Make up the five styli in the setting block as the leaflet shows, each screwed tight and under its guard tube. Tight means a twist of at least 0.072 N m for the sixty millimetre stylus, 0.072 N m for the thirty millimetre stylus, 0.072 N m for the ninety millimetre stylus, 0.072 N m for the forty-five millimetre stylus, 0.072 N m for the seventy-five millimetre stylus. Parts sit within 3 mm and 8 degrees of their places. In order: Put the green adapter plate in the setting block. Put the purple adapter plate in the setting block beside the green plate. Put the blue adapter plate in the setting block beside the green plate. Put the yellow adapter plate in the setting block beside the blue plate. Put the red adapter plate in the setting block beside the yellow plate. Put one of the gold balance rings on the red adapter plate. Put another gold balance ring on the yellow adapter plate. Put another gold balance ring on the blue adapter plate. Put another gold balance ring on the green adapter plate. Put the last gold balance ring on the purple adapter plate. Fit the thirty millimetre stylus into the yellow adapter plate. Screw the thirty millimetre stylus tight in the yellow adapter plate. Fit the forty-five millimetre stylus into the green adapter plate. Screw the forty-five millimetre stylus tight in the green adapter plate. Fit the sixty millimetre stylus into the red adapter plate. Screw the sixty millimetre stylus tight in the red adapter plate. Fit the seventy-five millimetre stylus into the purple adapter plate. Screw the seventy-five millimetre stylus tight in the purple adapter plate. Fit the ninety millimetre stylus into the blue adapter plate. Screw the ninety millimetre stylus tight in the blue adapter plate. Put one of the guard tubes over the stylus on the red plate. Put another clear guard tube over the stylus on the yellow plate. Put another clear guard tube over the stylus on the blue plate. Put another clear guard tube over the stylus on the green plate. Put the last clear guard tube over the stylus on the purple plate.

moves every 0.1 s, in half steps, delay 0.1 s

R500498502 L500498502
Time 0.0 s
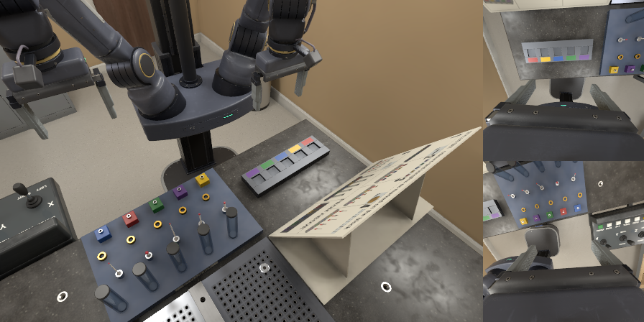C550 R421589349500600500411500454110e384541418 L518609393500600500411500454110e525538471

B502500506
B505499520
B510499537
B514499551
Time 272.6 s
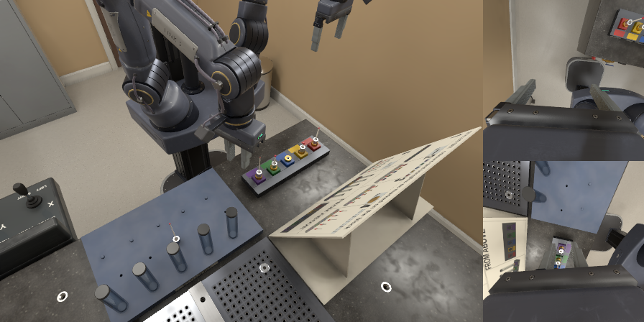C550 R491625356501600500415500553030e435536401 L562609465500600500426500432110e515539527

R450500459500464502500
R450500459500464502500
R450502459500462500500
R452502459500464500500
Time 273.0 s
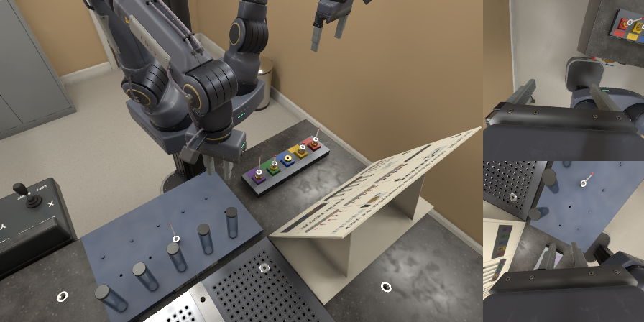C550 R481626346500600500404500528030e431537398 L562609465500600500426500432110e515539527

R451500457498464500500
R452500459498464500500
R452502459500462500500
R454506462500464500500
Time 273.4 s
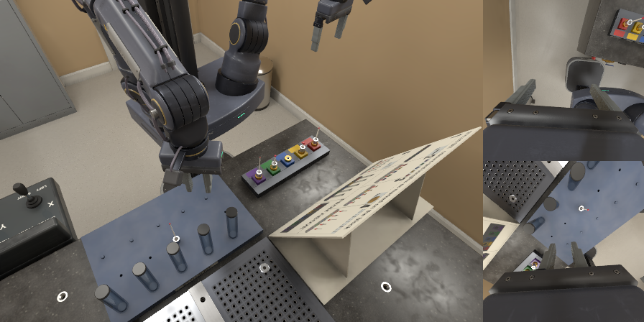C550 R471626337500600500400500500030e428538395 L562609465500600500426500432110e515539527

R452508459500464500500
R454512462500462500500
R459516467498464501500
R467520473498464501500
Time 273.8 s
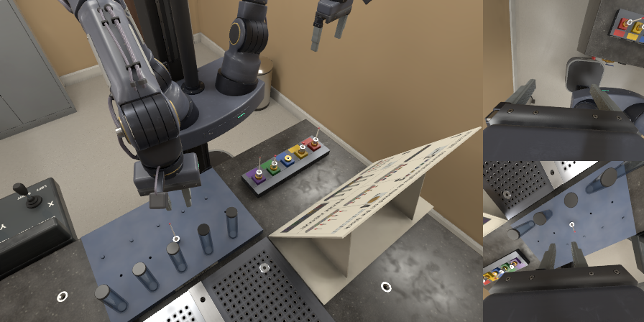C550 R461629328500600501404500472030e427540391 L562609465500600500426500432110e515539527

R478522482500464500500
R488520491500464500500
R494516499498466500500
R498510501500478500500
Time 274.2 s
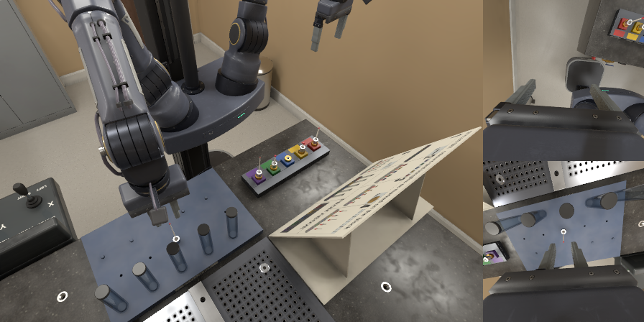C550 R457634325500600500415500447030e427541389 L562609465500600500426500432110e515539527

R500504502500494500500
hold
R500500502
hold
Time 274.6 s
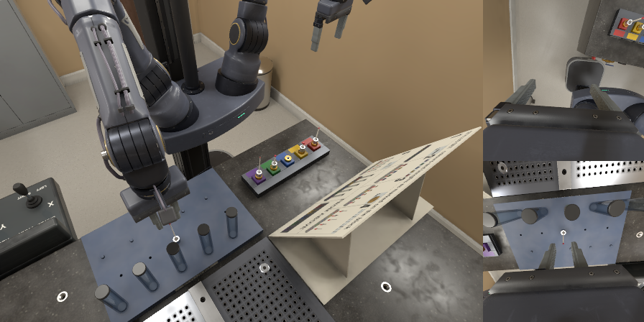C550 R457635325500600500419500442030e427541388 L562609465500600500426500432110e515539527

hold
R500516502
R500534502
R499554504
R498566501
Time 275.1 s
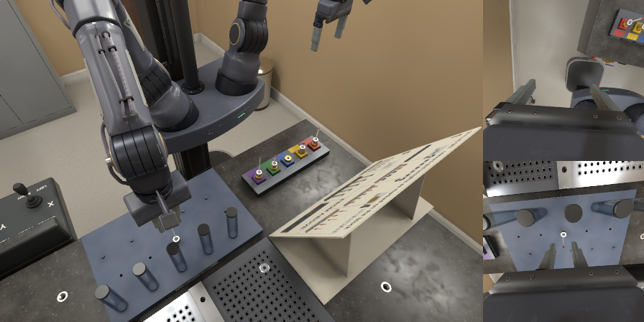C550 R457642325500600500419500442030e429543386 L562609465500600500426500432110e515539527

R498570501
R498568501
R500552502
R500536502
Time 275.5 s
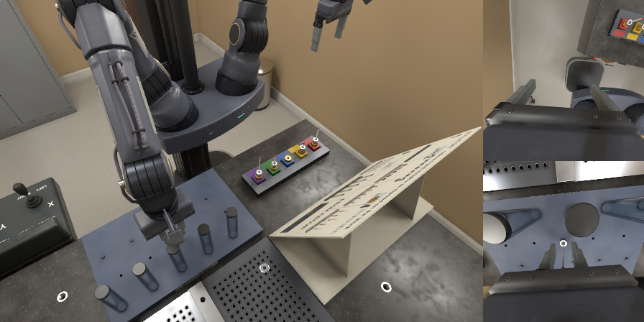C550 R457656325500600500419500442030e434547379 L562609465500600500426500432110e515539527

R500516502
hold
hold
R498498501500500500470
hold
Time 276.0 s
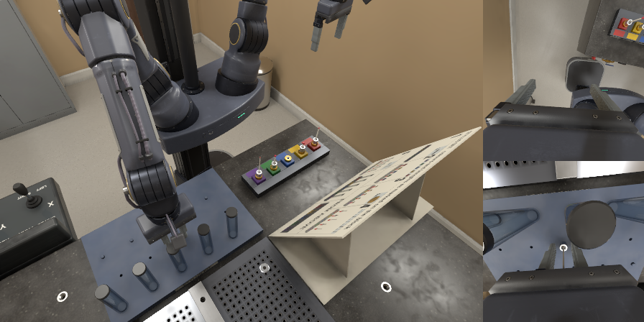C550 R457659325500600500419500442030e434547378 L562609465500600500426500432110e515539527

hold
hold
hold
hold
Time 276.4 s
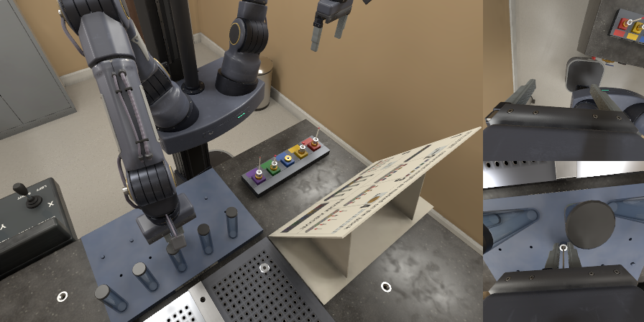C550 R457659325500600500419500442014e434547378 L562609465500600500426500432110e515539527

R500492502
R500478502
R503460505500492500500
R512446511500476500500
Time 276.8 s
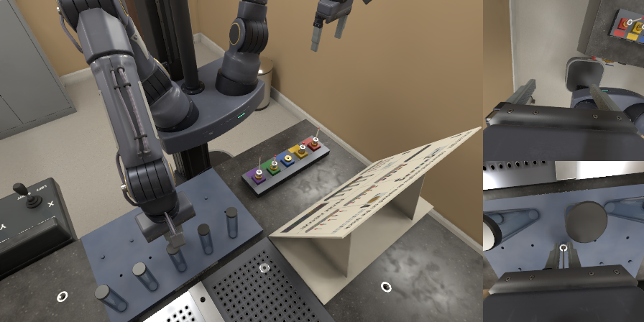C550 R457654325500600500420500440014e433546381 L562609465500600500426500432110e515539527

R525442523500466500500
R540444537500462500500
R552454548500462500500
R555466551500464500500
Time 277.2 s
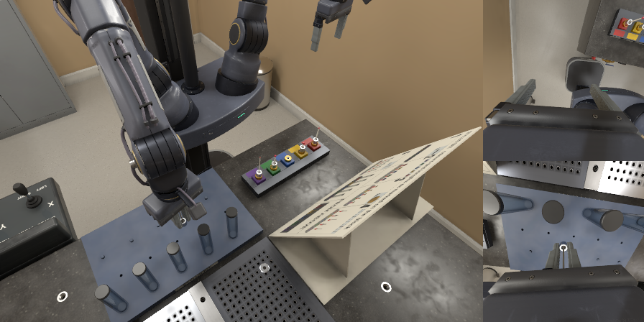C550 R465643332500600500439500421014e429542387 L562609465500600500426500432110e515539527

R557472551500464500500
R561474554500462500500
R559476554500464500500
R561478554502464500500
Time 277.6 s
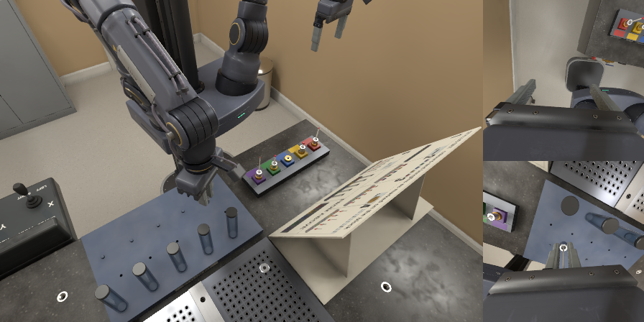C550 R479637343500600499464499407014e430540391 L562609465500600500426500432110e515539527

R563478555500462500500
R561478554500462498500
R559478554500464498500
R561478554500464500500
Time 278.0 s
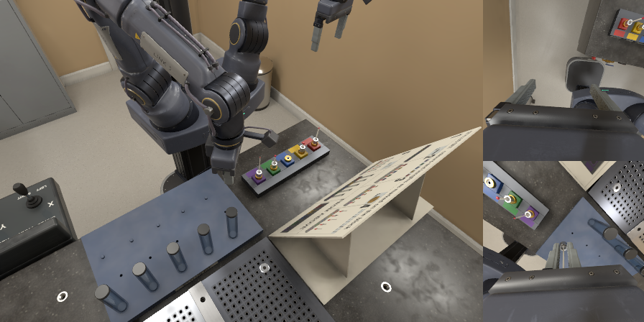C550 R493632355500600500492500400014e433539393 L562609465500600500426500432110e515539527

R561478552500464500500
R563478555502462500500
R561478554500464500500
R559478554500464498500
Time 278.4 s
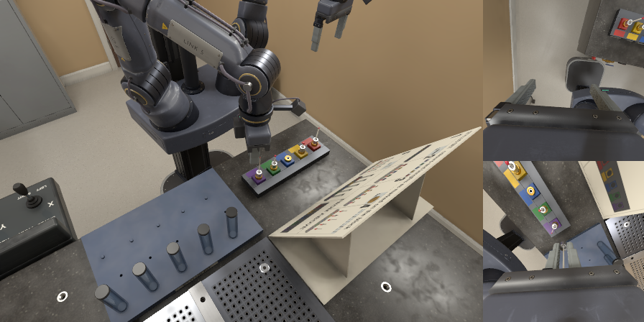C550 R506628366500600500519500402014e439540393 L562609465500600500426500432110e515539527

R560480556500462498500
R561484554500462500500
R561496552500464500500
R557514551500464498500
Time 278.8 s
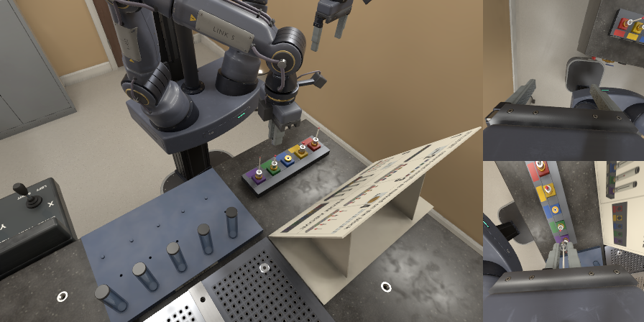C550 R520625378500600500546500411014e448541394 L562609465500600500426500432110e515539527

R549534545500462498500e550516504
R535552531500464500500
R523560522500464500500
R512562511500464498500
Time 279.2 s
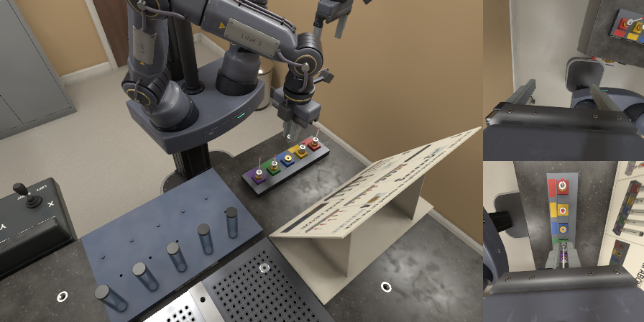C550 R529636385499600500569500427014e458545394 L562609465500600500426500432110e515540527

R503554505500462498500
R500538502500462500500
R498522501500472500500
R498512501500488498500
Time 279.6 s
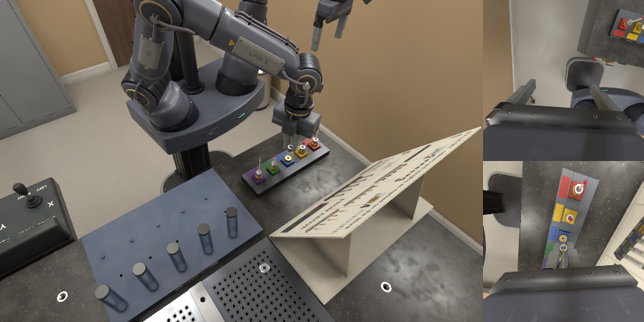C550 R530645386500600500585500448014e461548390 L562609465500600500426500432110e515540527

hold
R498500500500500500500
hold
hold
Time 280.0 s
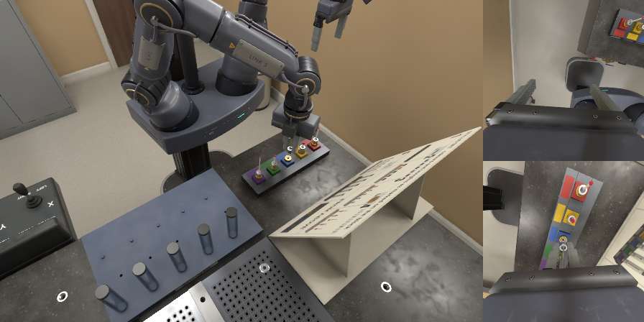C550 R530646386500600500586500449014e462549390 L562609465500600500426500432110e515540527

hold
R496514501
R496528501
R496528499
R498518500
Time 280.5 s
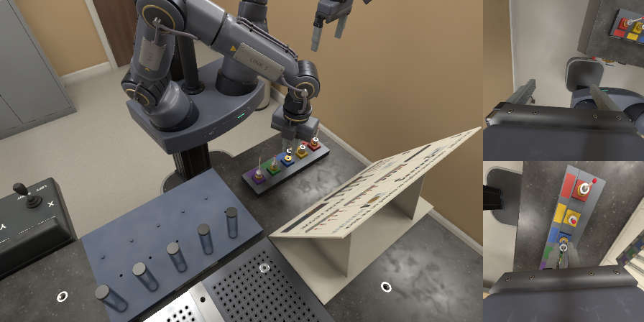C550 R530650386500600500586500449014e463550389 L562609465500600500426500432110e515540527

R498510500
hold
hold
hold
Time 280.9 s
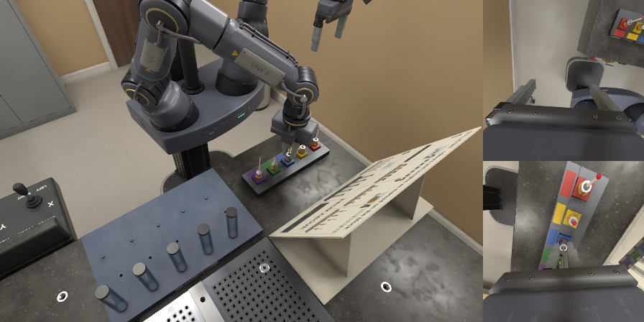C550 R530651386500600500586500449014e464550389 L562609465500600500426500432110e515540527

R498500501500546500500
R498500501500592500500
R498500501500608500500
R498500501500608500500
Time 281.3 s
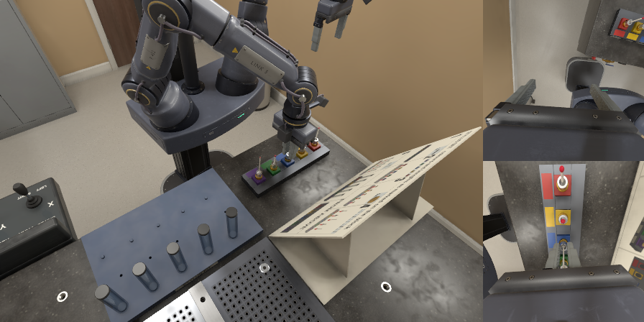C550 R530651386500600500546500411014e465549394 L562609465500600500426500432110e515540527

R498500501500608500500
R496500501500608500500
R498500501500610500500
R498500501500610500500
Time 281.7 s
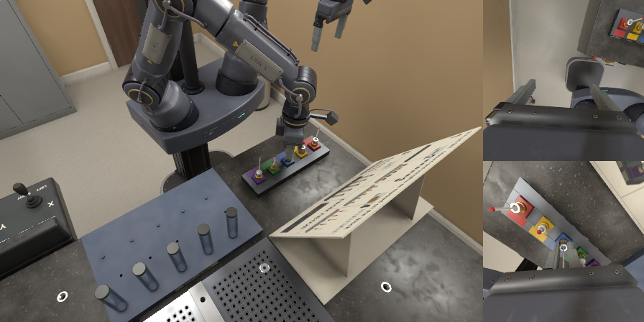C550 R530652386500600500467500406014e467547401 L562609465500600500426500432110e515540527

R498500501500610500500
R498500501500608500500
R498500501500610500500e520500544
R498500501500608500500
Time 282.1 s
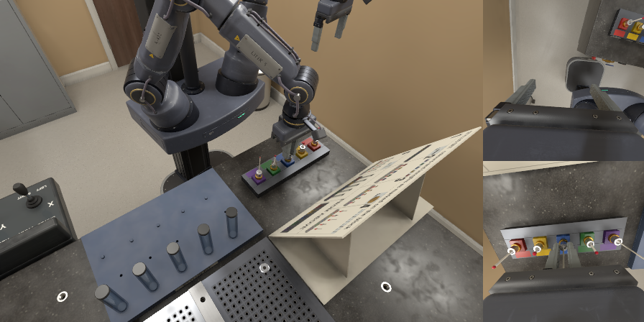C550 R530652386500600500408500461014e471546410 L562609465500600500426500432110e515540527

R498500501500610500500
R498500500500610500500
R498500500500608500500
R498500500500610500500
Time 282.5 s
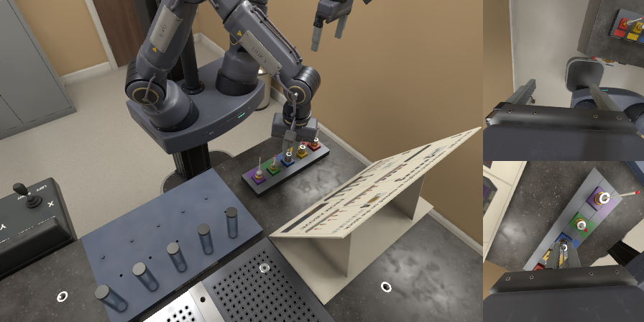C550 R530652386500600500409500542014e475547418 L562609465500600500426500432110e515540527

R498500500500608500500
R498500500500610500500
R498500500498610500500
R498500500498602500510
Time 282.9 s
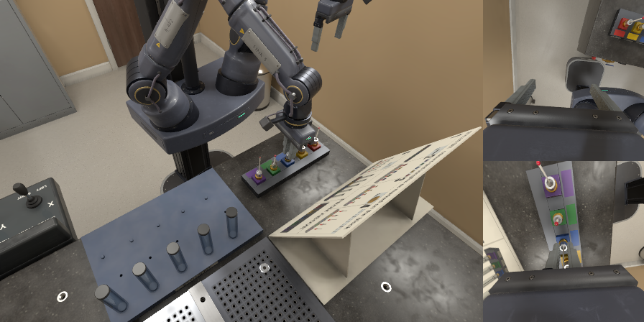C550 R530652386500600500469500595014e479550427 L562609465500600500426500432110e515540527

R498500500500562500509
R498500500500522500500
hold
R496500501498492500500
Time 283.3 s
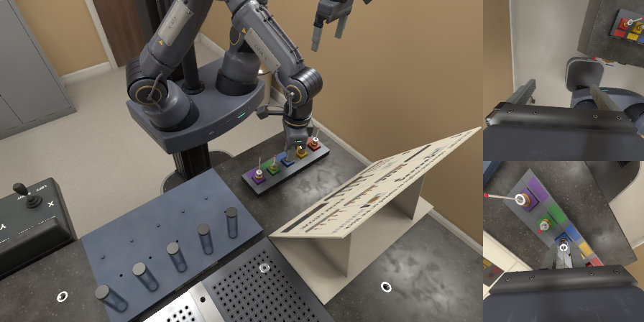C550 R530652386500600500498500600023e481551430 L562609465500600500426500432110e515540527

R496498501500452500500
R498498501500412500500
R498498500500392498500
R496498499500390500500e483488461
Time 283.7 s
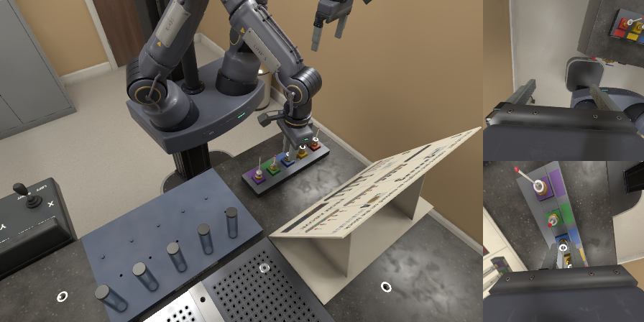C550 R530652386500600500445500583023e477549424 L562609465500600500426500432110e515540527

R496498499500392500500
R498498500500390500500
R498498500500392500500
R498498500500390500500
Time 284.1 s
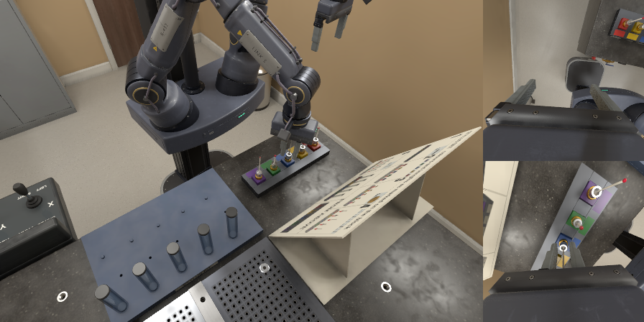C550 R530652386500600500401500516023e473547415 L562609465500600500426500432110e515539527

R498498500500392500500
R498500501500392500500
R498498501502390500500
R496498499500390500500
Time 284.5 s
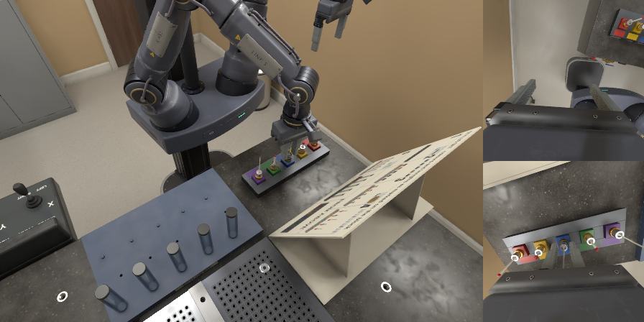C550 R530652386500600500422500438023e470547406 L562609465500600500426500432110e515539527

R498498500500390500500
R498500501500392500500
R498500501500394500500
R496498501500390500500e491506471
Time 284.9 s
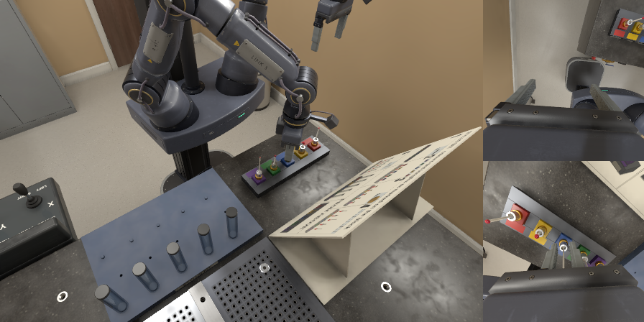C550 R530652386500600500493500400023e467548398 L562609465500600500426500432110e515539527

R498498500500390500500
R498498500500390500500
R498500500500392500500
R498498501500388500500
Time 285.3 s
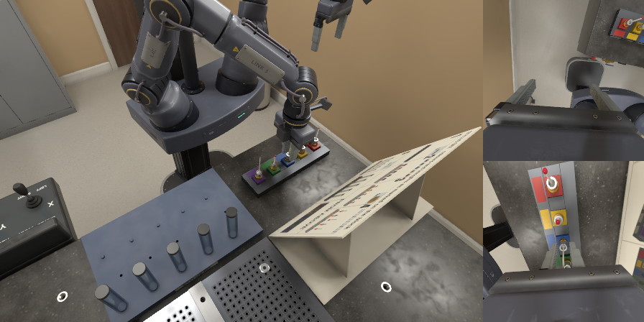C550 R530652386500600500569500428023e465550391 L562609465500600500426500432110e515539527

R498498501500390500500
R498498500500394500500
R498500500500390500500
R498500501500390500500
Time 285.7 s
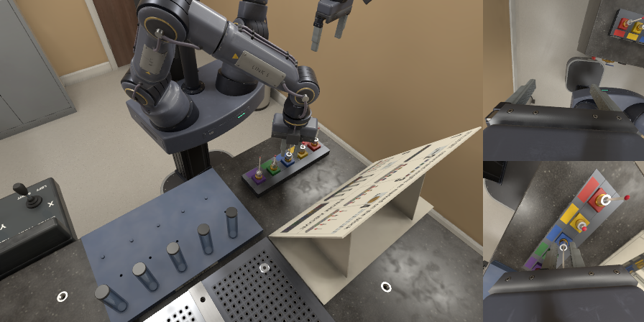C550 R530651386500600500600500503023e463553384 L562609465500600500426500432110e515539527

R496500501500390500500
R498498501500390500500
R498498500500392500500
R498498500500398500500
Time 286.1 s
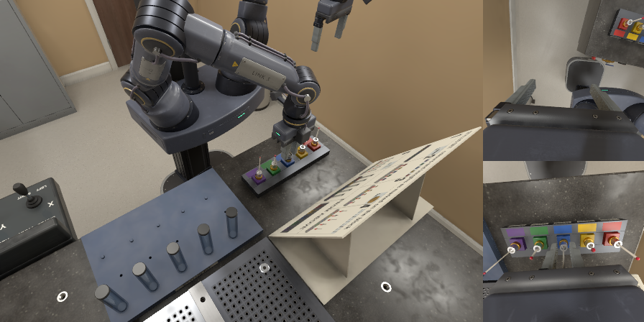C550 R530651386500600500566501575023e461556378 L562609465500600500426500432110e515539527

R498500500500436500500
hold
R498498501500496498500
R498498501500500498477
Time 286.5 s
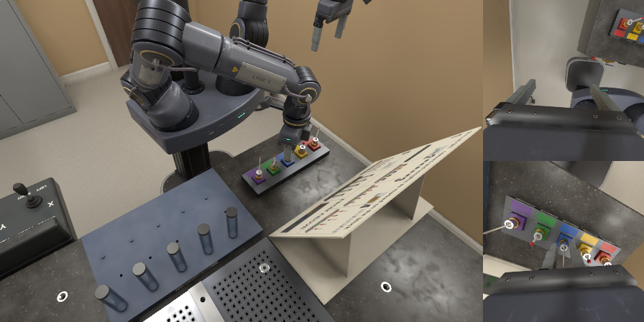C550 R530652386500600500542500591023e460558376 L562609465500600500426500432110e515539527

hold
hold
hold
hold
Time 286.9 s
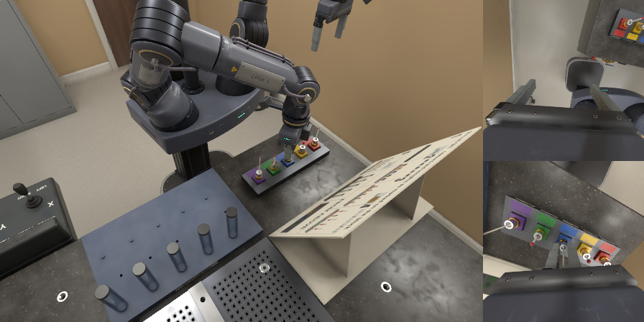C550 R530652386500600500542500591014e460558376 L562609465500600500426500432110e515539527

hold
R498500501500546500500
R498500501500592500500
R498500501500606500500
R498500500500610500500
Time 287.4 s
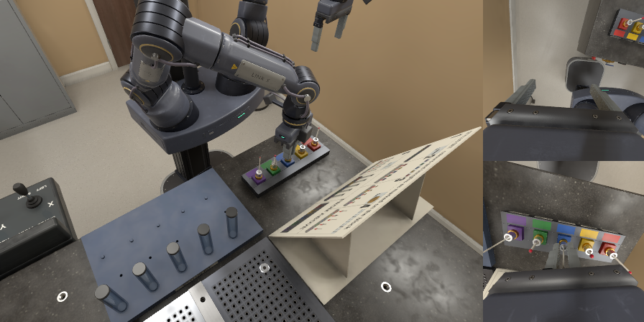C550 R530652386500600500577500564014e461555380 L562609465500600500426500432110e515539527

R498500500500608500500
R498500500500608500500
R498500500500610500500e512484536
R498500500500610500500
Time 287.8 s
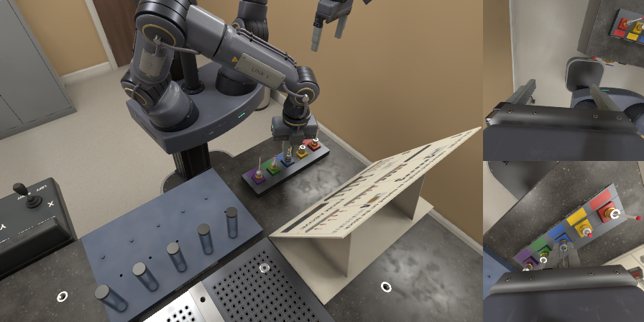C550 R530652386500600500599500488014e463552386 L562609465500600500426500432110e515539527

R498500500500610500500
R498500500500610500500
R498500501500610500500
R498500501498610500500
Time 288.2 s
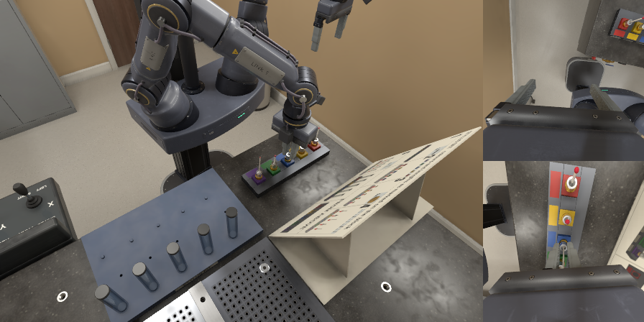C550 R530652386500600500558500418014e465549393 L562609465500600500426500432110e515539527

R498500500500610500500
R498500500500610500500
R498500501500610500500
R498500501500606500500
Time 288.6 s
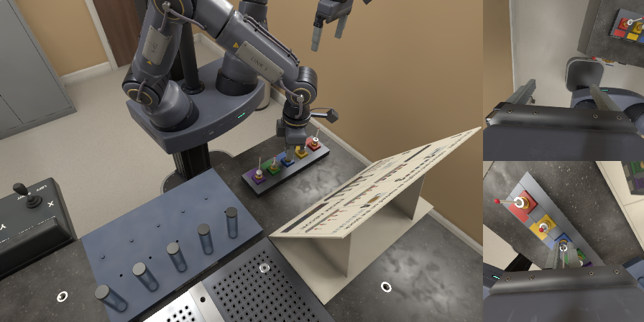C550 R530652386500600500479500402014e468547401 L562609465500600500426500432110e515539527

R498500501500610500500
R498500501500608500500
R498500501500610500500
R498500501500608500500e518502544
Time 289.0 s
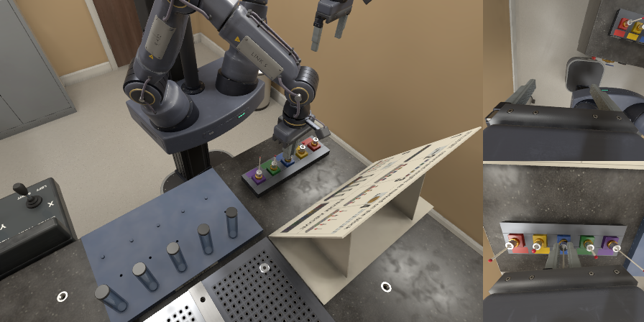C550 R530652386500600500414500449014e471546409 L562609465500600500426500432110e515539527

R498500501500608500500
R498500501500608500500
R498500501500610500500
R498500501500608500500
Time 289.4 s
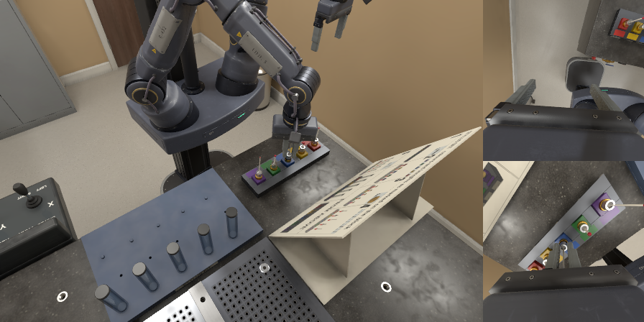C550 R530652386500600500404500529014e475547418 L562609465500600500426500432110e515540527

R498500500500608500500
R498502500500608500500
R498502500498610500500
R498500501498602500510
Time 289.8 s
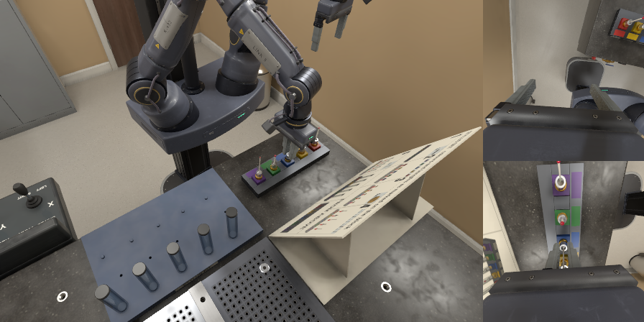C550 R530652386500600500457499590014e479550427 L562609465500600500426500432110e515540527

R498500500500562500509
hold
hold
R496500501498492500500
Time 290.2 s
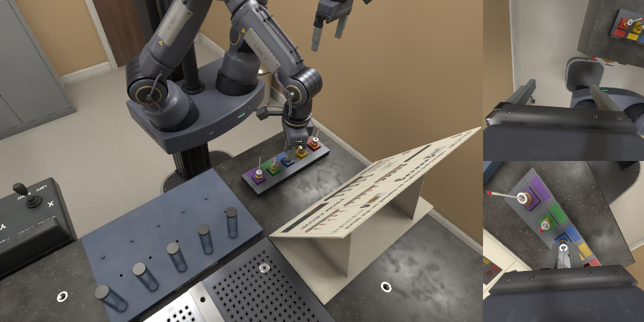C550 R530652386500600500494500600023e480551429 L562609465500600500426500432110e515540527

R496500501498454500500
R498498501500412498500
R499498498500392500500
R498498500500388500500
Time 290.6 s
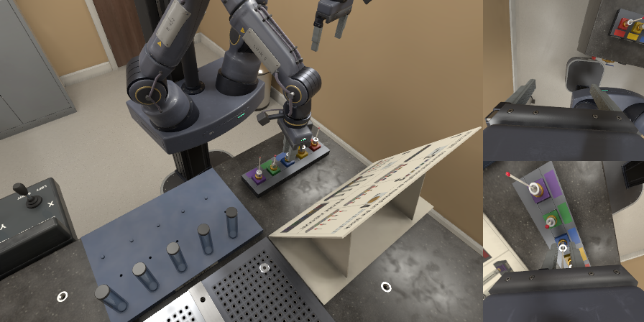C550 R530652386500600500451500587023e477549423 L562609465500600500426500432110e515540527

R498498501500390500500
R496498499500390500500e484492463
R496498499500390500500
R498498500502390500500
